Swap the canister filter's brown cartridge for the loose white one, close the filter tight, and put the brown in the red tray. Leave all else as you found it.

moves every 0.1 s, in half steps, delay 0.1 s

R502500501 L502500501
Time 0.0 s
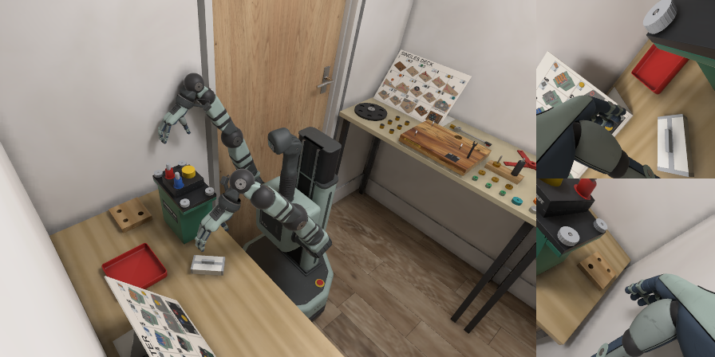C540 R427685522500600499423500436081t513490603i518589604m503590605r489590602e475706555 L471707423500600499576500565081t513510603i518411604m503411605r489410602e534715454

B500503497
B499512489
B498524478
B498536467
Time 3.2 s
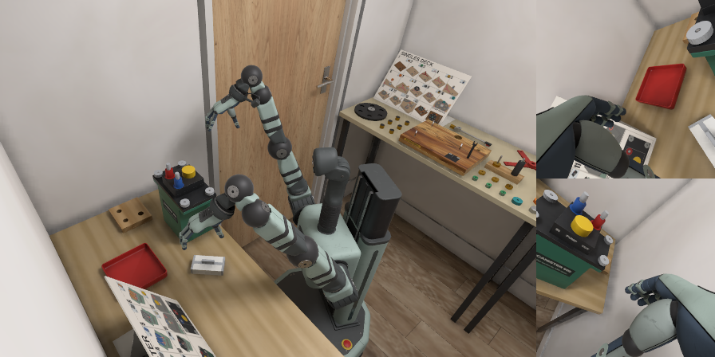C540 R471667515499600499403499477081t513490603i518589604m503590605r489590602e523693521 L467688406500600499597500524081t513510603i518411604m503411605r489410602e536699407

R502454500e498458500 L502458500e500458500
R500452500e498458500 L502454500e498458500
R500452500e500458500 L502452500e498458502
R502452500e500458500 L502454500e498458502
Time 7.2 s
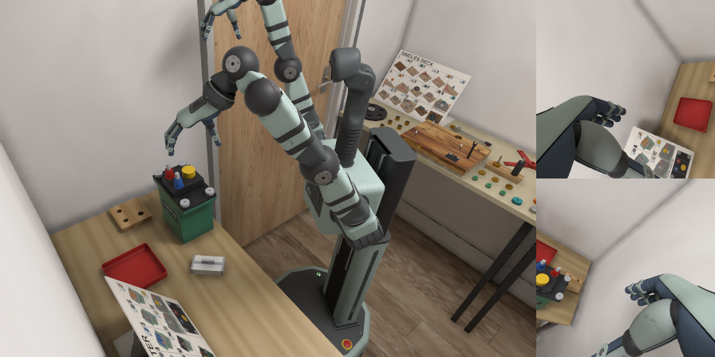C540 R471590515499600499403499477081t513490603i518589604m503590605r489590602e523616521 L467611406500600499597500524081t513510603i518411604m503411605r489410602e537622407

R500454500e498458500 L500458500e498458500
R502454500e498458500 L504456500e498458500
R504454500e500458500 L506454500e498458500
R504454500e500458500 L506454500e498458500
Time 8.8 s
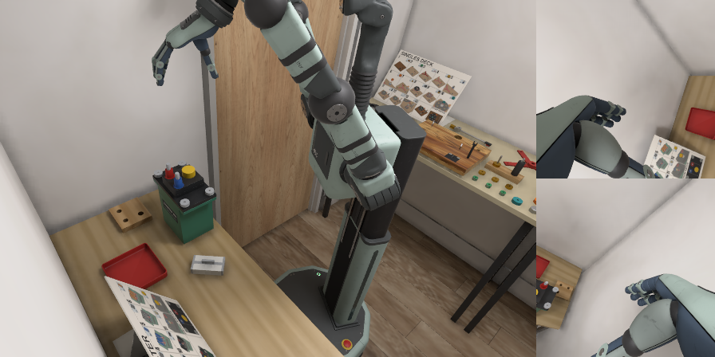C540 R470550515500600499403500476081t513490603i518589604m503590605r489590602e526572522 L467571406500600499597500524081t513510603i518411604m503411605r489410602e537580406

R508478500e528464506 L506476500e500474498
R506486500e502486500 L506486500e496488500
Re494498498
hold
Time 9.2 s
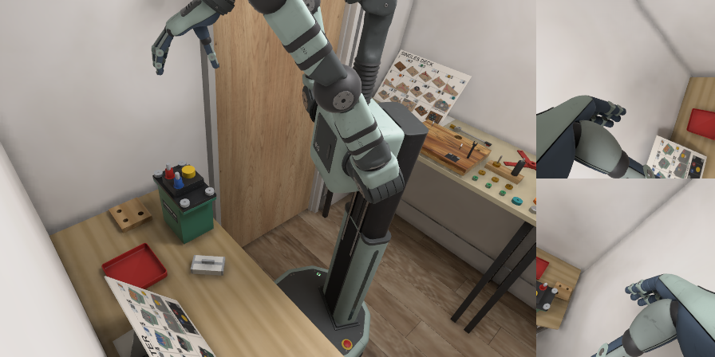C540 R472546515500600499403500476081t513490603i518589604m503590605r489590602e530567523 L468568406500600499597500524081t513510603i518411604m503411605r489410602e538576406

hold
hold
hold
E501505
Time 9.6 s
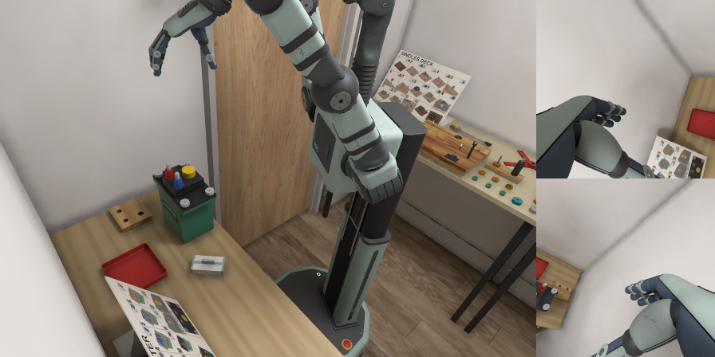C540 R471546515500600499403500476081t513490603i518589604m503590605r489590602e530567523 L467568406500600499597500524081t513510603i518411604m503411605r489410602e538576406

E507525
E515556
E524589
E531615
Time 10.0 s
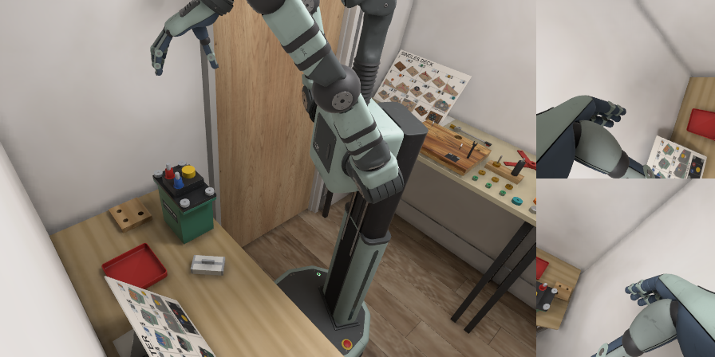C540 R471546515500600499403500476081t513490603i518589604m503590605r489590602e530567523 L467568406500600499597500524081t513510603i518411604m503411605r489410602e538576406

E535628
E534626
E529608
E521577
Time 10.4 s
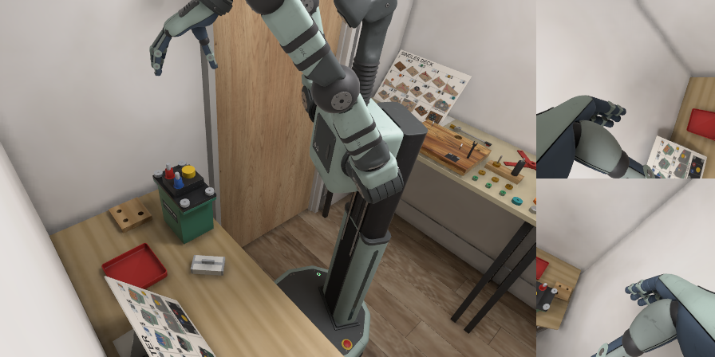C540 R471546515500600499403500476081t513490603i518589604m503590605r489590602e530567523 L467568406500600499597500524081t513510603i518411604m503411605r489410602e538576406

L504500501
hold
hold
hold
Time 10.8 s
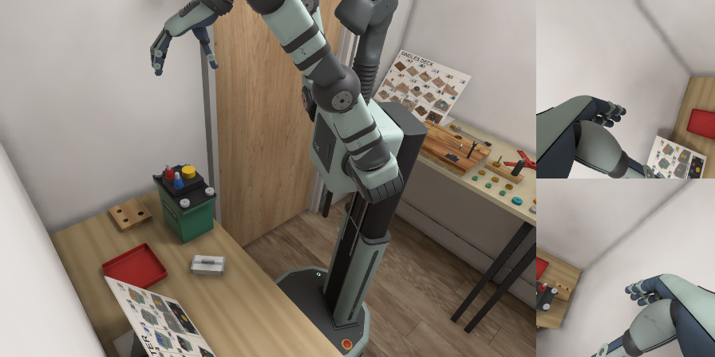C540 R471546515500600499403500476081t513490603i518589604m503590605r489590602e530567523 L467568406500600499597500524081t513510603i518411604m503411605r489410602e538576406

hold
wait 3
Li499500500m500510501r500506501
Li497500500m500536490r500528499
Li496500500m501550470r501552479
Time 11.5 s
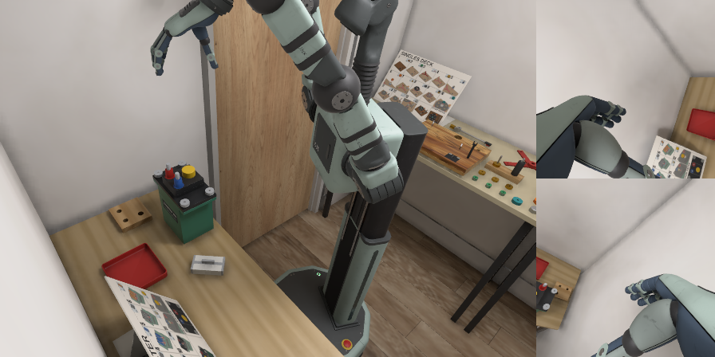C540 R471546515500600499403500476081t513490603i518589604m503590605r489590602e530567523 L467568406500600499597500524081t513510603i517411604m503416606r489413603e538575406

Li496500500m502539462r502549457
Lm502519469r500529459
Lm501505486r500505474
Lm500502494r501499491
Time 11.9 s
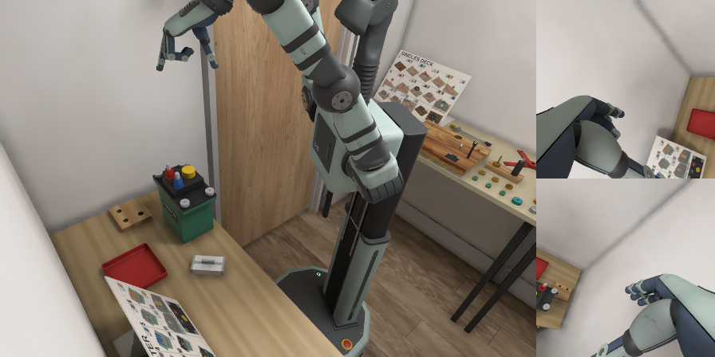C540 R471546515500600499403500476081t513490603i518589604m503590605r489590602e530567523 L467568406500600499597500524060t513510603i513412604m505463568r491467563e538576406

Lm500500496r501500495
hold
Ri498500500m500490501r500495501 Lr500500498
Ri497500500m500463490r500472498
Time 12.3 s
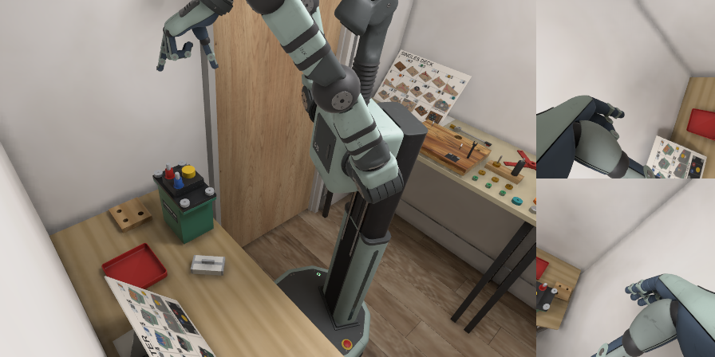C540 R471546515500600499403500476081t513490603i518589604m503589605r489590602e530567523 L467568406500600499597500524060t513511603i513412604m505463563r492467556e538576406

Ri496500500m501450470r501448478
Ri497500500m502461461r502452460
Ri498500500m502482469r501473458
Rr501492476
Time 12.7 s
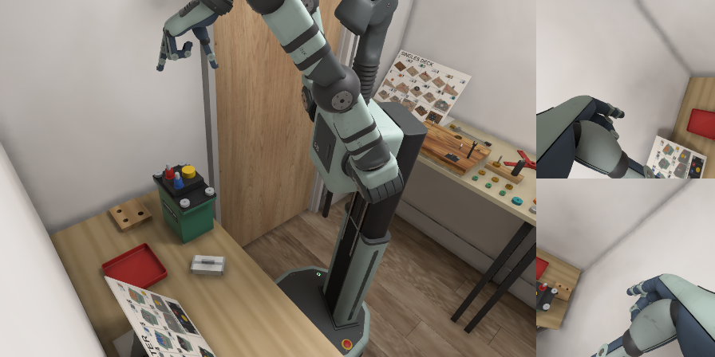C540 R471546515500600499403500476062t513490603i514589604m505539574r491536574e530567523 L467568406500600499597500524060t513511603i513412604m505463563r491466555e538576406

Rm500498494
Rm500499496r500500495
L504500501
L499504506502502500500
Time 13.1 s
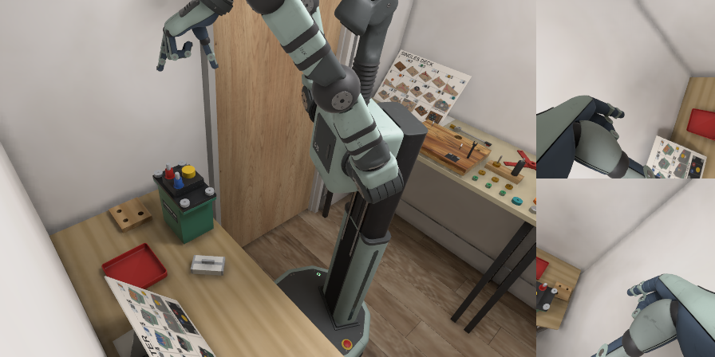C540 R471546515500600499403500476061t513489603i513589604m505536563r492533558e530567523 L467568406500600499597500524060t513511603i513412604m505463563r491466555e538576406

L491512518506506500500
L482520531511512497500e497502505
L471530542516514496500e499500510
L465538555519516497500e499500512
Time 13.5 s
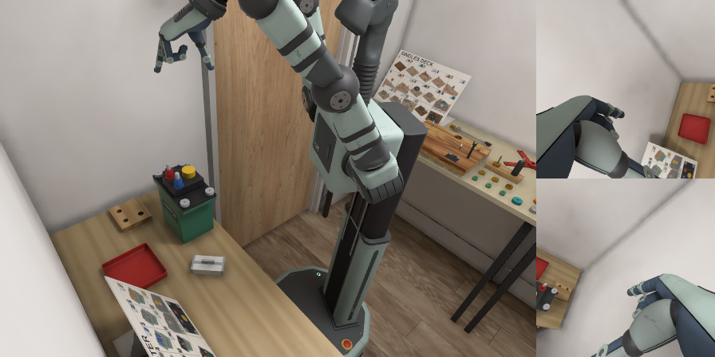C540 R471546515500600499403500476061t513489603i513589604m505536562r491534556e530567523 L464571411502600506598497518060t513511603i513412604m505463563r491466555e537576407

L461548566521518497500e497500512
L459556574523520500500e497500514
L457568580523518500500e496500516
L459578582523514500500e498500518
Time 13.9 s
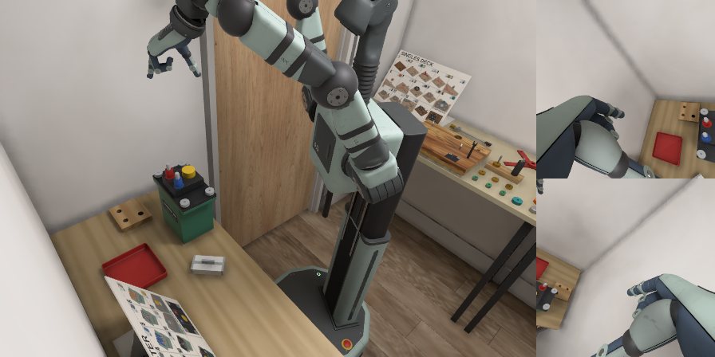C540 R471546515500600499403500476061t513489603i513589604m505536562r491534556e529567523 L454583427506598521600493503060t513511603i513412604m505463563r491466555e537575410

L463590581520512501500e498500518
L470600577516510502500e498500518
L480610571510506502500e499500518
L493618562503504503500e499500518
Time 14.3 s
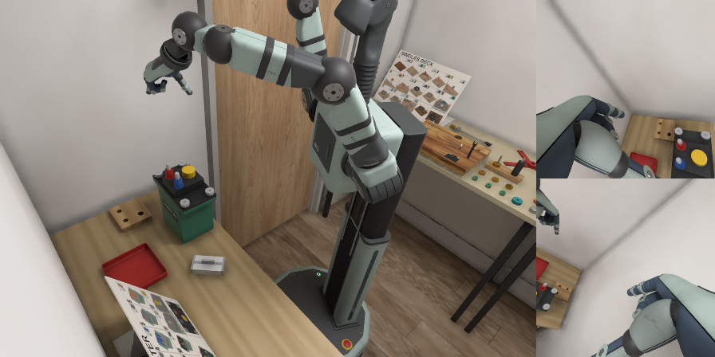C540 R471546515500600499403500476061t513489603i513589604m505536562r491534556e530567523 L445604445509594534600493493060t513511603i513412604m505463563r491466555e537575414

L504622550495504505500e499500518
L515622539488502505500e499500520
L526620527484502506500e499502520
L533612517482504508500e498502516
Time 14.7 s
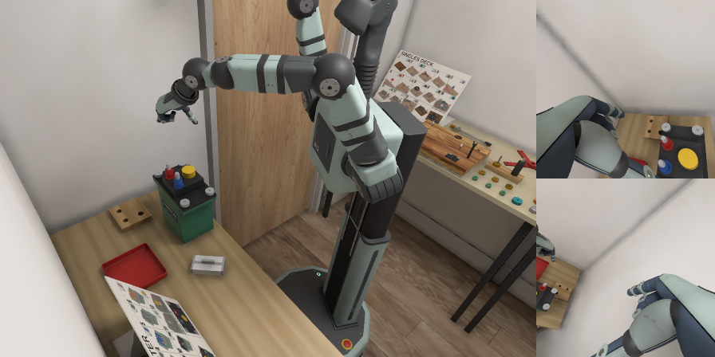C540 R471546515500600499403500476061t513489603i513589604m505536562r491534556e529567523 L447635456506596527599496491060t513511603i513412604m505463563r491466555e538575419

L538602505478506507500e498502516
L542590498476508506500e498502516
L541574492478508507500e499502512
L537558491480508505500e498502510
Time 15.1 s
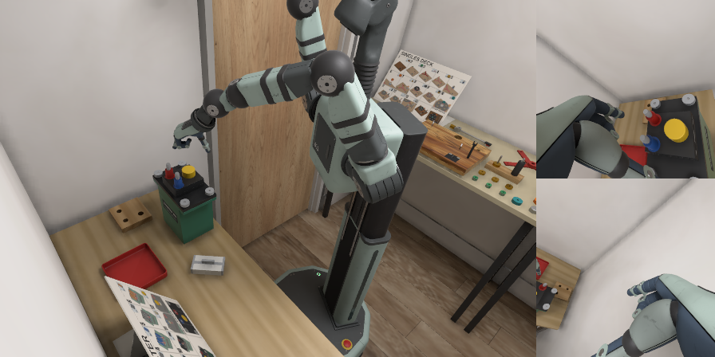C540 R471546515500600499403500476061t513489603i513589604m505536562r491534556e530567523 L454653457503599512599499486060t513511603i513412604m505463563r491466555e538575422

L531542491483506504500e498502508
L523528491489504503500e499502506
L514516493493504502500e499502504
Le498502501
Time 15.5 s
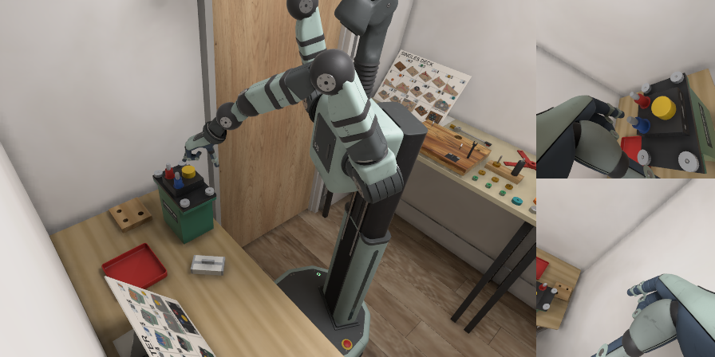C540 R471546515500600499403500476061t513489603i513589604m505536562r491534556e529567523 L459662455500600501598500482060t513511603i513412604m505463563r491466555e538575423

hold
hold
L504498499
R503502497t500502501i500498501 Lt500498501i500502501
R489510493500498500500t500505501i500495501e498500508 Lt500495501i500505501
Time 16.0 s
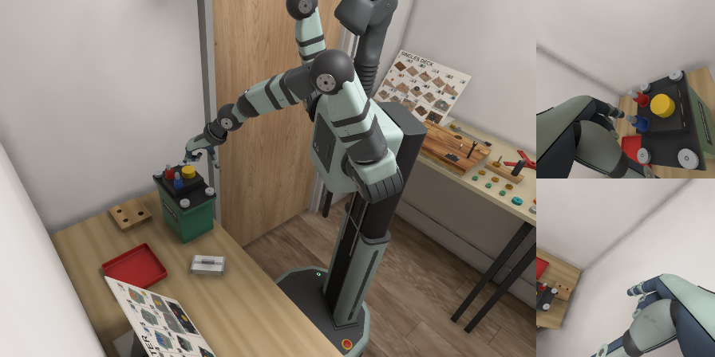C540 R471546515500600499403500476061t513489603i513589604m505536562r491534556e529568523 L460663454500600500598500481060t513511603i513412604m505463563r491466555e538575424

R474518487500494500500t500508501i500492501e491502512 Lt500492501
R452534480500490500500t500505501i500493501e485504509 Lt500495501i500505500
R433548471500488500500i500495500e479508503 Li500504500
R422556466500484500500
